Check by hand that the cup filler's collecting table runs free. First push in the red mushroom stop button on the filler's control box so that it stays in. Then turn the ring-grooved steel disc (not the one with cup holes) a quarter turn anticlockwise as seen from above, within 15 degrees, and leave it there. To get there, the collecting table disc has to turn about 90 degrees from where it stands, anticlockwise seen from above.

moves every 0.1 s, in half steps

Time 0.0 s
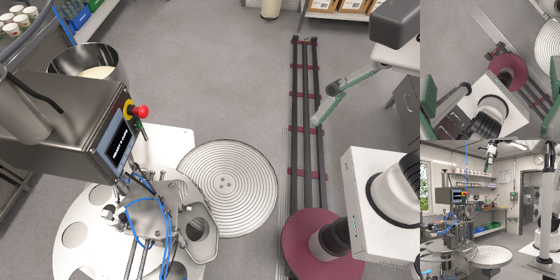C556 R549562284495594466431522569126e672541320

R500500500500500500495
R494504503501500503500
R482510511503502506484
R466518524506504513500
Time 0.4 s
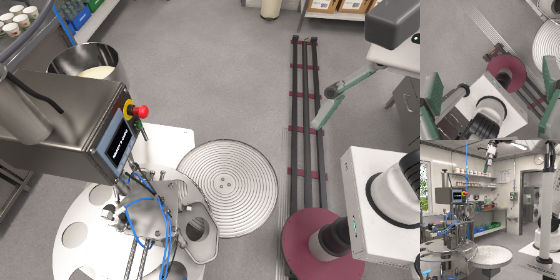C556 R547563285493594467431520569110e672541320

R447528537508506518480
R428538549511508525500
R413546561514510531475
R404552567516512537500
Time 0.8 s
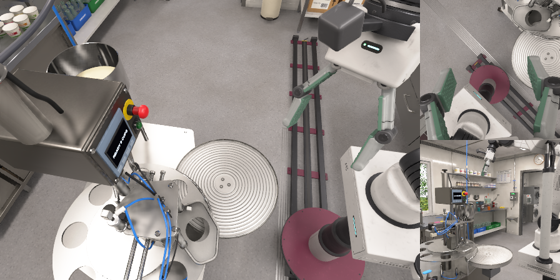C556 R535569293479594473432506573083e672541319

R398554571517512539474
R397554572518512540500
R394554573519512539475
R394554573519514539500
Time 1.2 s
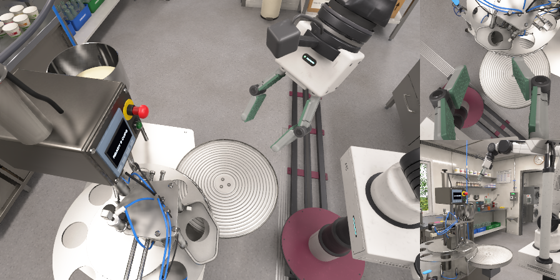C556 R518578305458589484438485577050e671540318

R397554572518514540475
R397554572518514540500
R397554572518512540475
R397554572518512540500
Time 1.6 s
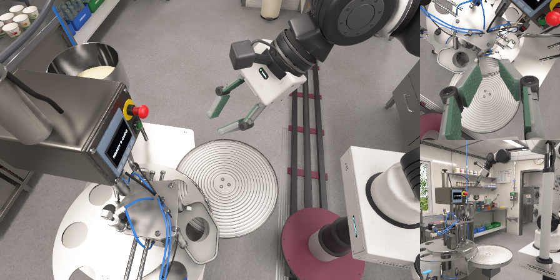C556 R501587316438578495449465579018e668540317

R397552572518512540483
R403550569518512538500
R413544561517512535490
R428536549514510528500
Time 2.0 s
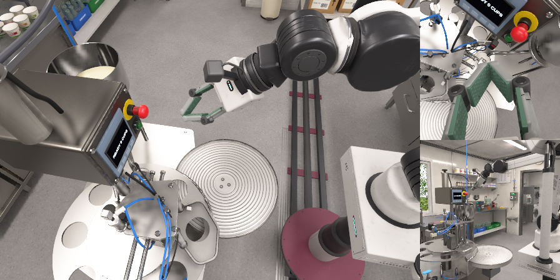C556 R485595327423564507463448577000e660539317

R446528538510508522500
R466518524
R481510512503502506500
hold
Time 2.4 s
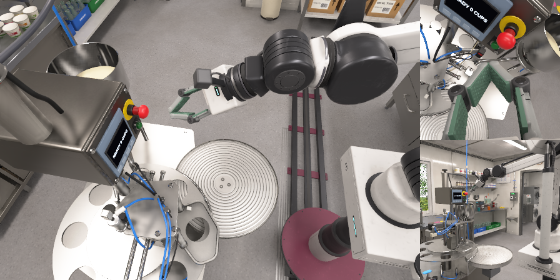C556 R479598331419558511469443576000e655538317

hold
R499502502
R491508504
R481518510499502502500
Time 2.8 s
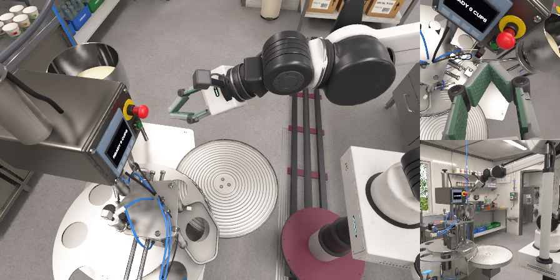C556 R478599332419557511470443576000e654538317

R466532515497504501500
R453542522
R449540521496504500500
R448528519
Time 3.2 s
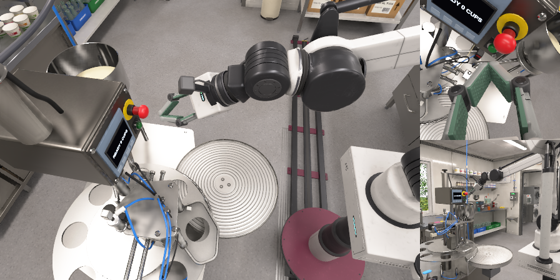C556 R471605335419557511471444578000e646538318

R455516514
R463506509
R468502507
R471500507
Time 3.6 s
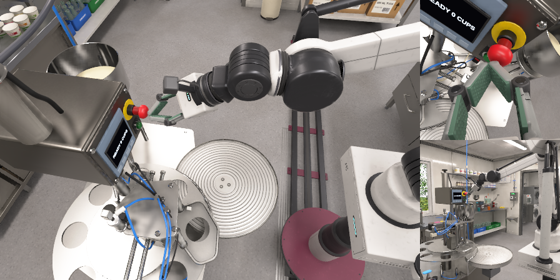C556 R465606336419558511472445579000e638538318

R472500505
R472500505
hold
R490500501
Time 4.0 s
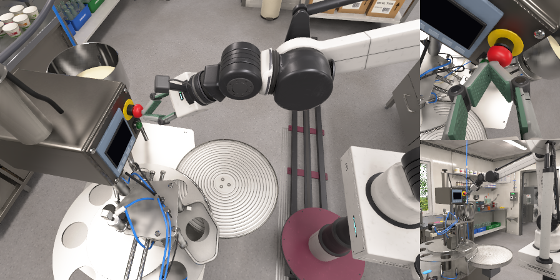C556 R462606337419558511472445578000e635539319

R493500501499500502500
hold
R493502501
hold
R500502500
R514502496
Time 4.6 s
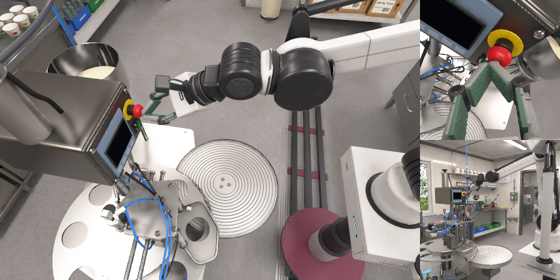C556 R462606337419557511472445579000e634539319

R539502492
R570502487
R598506482
R618516479
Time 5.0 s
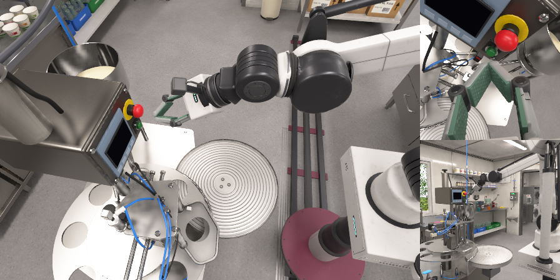C556 R471607335419557511472445579000e644538318

R625534479499500497500
R626552477498500492500
R618574479497500485500
R607592482496500479500
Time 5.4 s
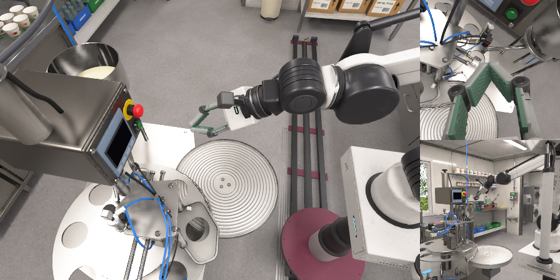C556 R491614332420560511471446579000e661539317

R597604484495500476500
R587614485493500475500
R581618486493500475500
R579622487493500475500
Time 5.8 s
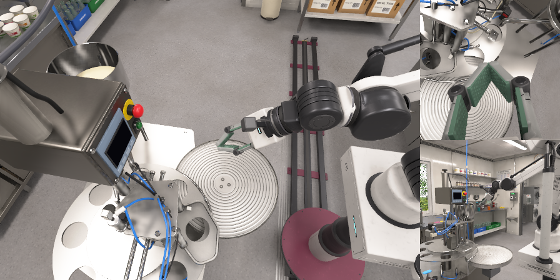C556 R506632329428569509464453581000e666539316

R579620487493500475500
R576620488495500476500
R576620488496500475500
R576622488496500475500
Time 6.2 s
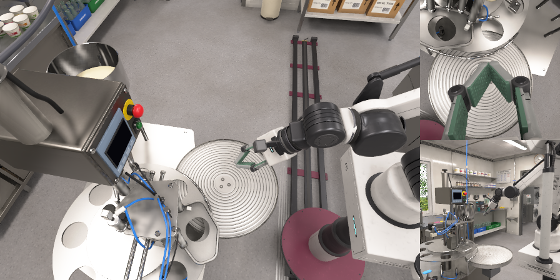C556 R519652327438578507459460582000e663539317

R574616487493498475500
R569606488494498478500
R558588491495500481500
R545568493497500485500
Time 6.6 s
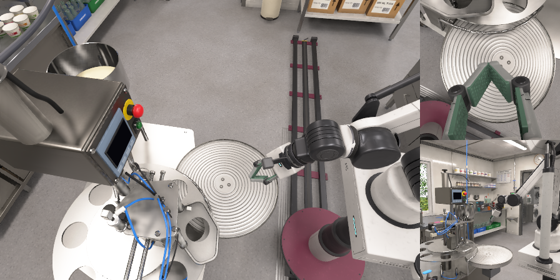C556 R530670326447585504454467583000e654538317

R530544496
R515524497
hold
hold
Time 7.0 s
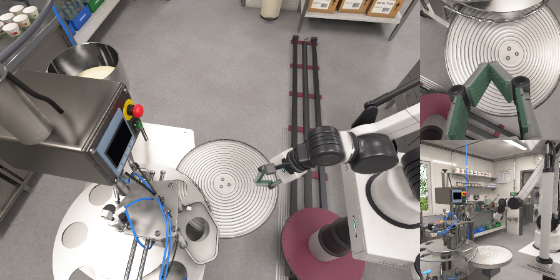C556 R534676325450587504453470583000e650538317

R500500500
hold
hold
R500504500e500504500
R500514500e500514500
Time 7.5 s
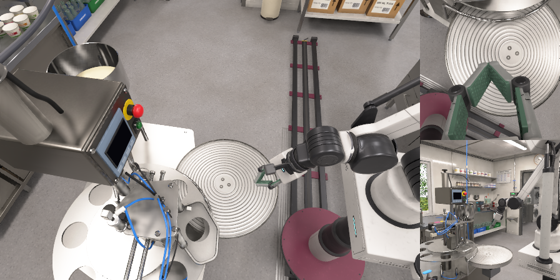C556 R534676325451587504453470583000e650538317

R500526500e500526500
R500536500e500538500
R500548500e500546500
R500558500e490552501
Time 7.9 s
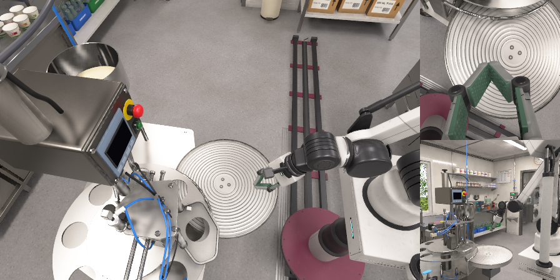C556 R534683325451587504453470583000e650543317

R500566500e483554502
R500562500e490554501
R500556500e496554500
R500554500e500554500
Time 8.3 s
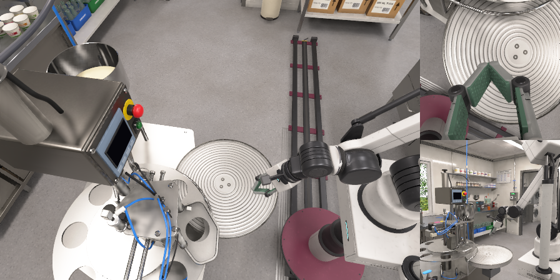C556 R534693325451587504453470583000e648552318

R500554500e500554500
R500552500e502554501
R500554500e500554500
R500552500e503554499
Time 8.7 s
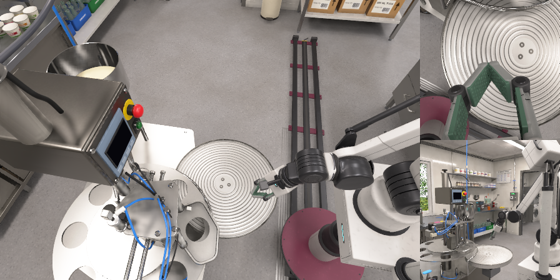C556 R534702325451587504453470583000e648561318

R500556500e497554501
R500554500e500554500
R500556500e497554501
R500554500e502554501
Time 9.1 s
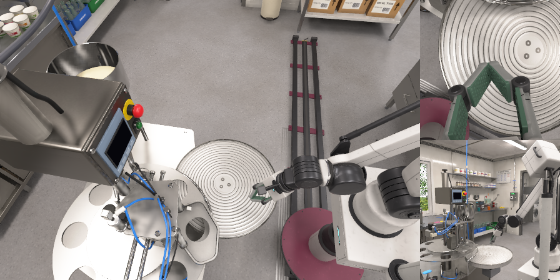C556 R534711325451587504453470583000e647570318

R500554500e500554500
R500552500e504554500
R500552500e503554499
R500552500e503554499
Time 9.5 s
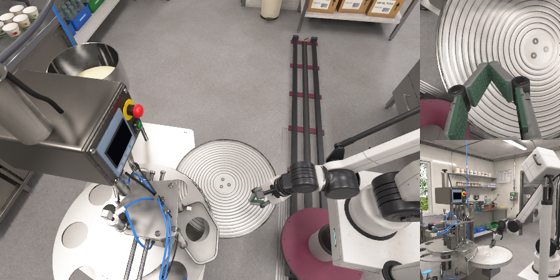C556 R534719325451587504453470583000e647579318

R500554500e500554500
R500554500e500554500
R500554500e500554500
R500552500e503554499
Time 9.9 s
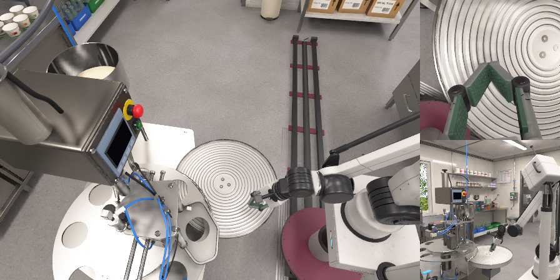C556 R534728325451587504453470583000e647588318

R500554500e500554500
R500550500e504554500
R500544500e514554499
R500534500e519546499
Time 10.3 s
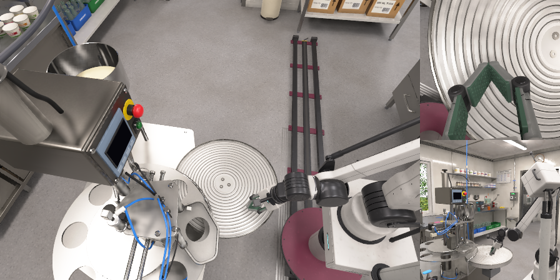C556 R534736325451587504453470583000e648597317

Re514530499
R500510500
hold
hold
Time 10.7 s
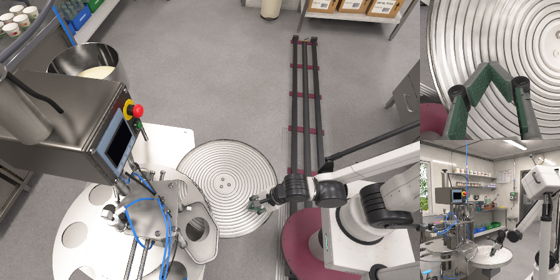C556 R534738325451587504453470583000e650600317

hold
hold
R501514498
R501528494
R502542492498498499500
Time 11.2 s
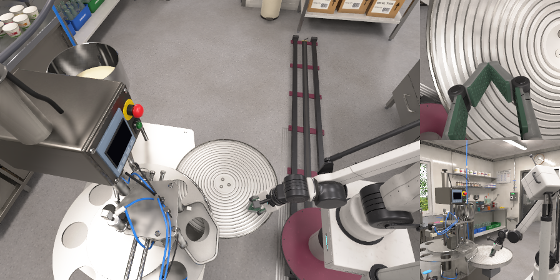C556 R534740325451587504453470583000e648600318

R500550491
R501546494
R500538496501498498500
R501530498
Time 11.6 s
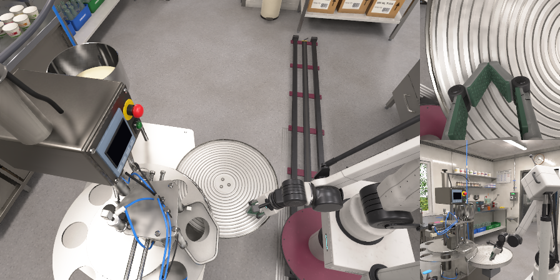C556 R534747324451587503452470583000e636601318

R501526498
R500518500500500500500
hold
hold
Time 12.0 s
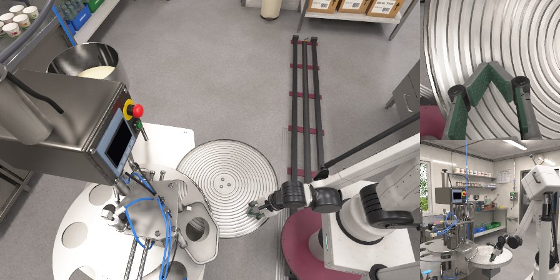C556 R534749324451587503452470582000e633601318

hold
R508510507499502497500
R517510514499504497500
R532510529499508497500
R541510542499512497500
